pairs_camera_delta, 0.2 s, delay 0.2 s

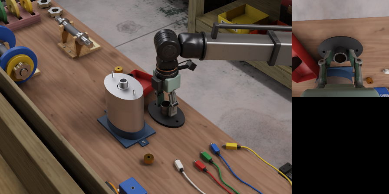R 64 30 1518, 2 78 63, 60 49 -63, 49. Camera 1011, -2 -78 -63

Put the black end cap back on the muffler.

position x=+0 y=+0 z=+0 grip=-22
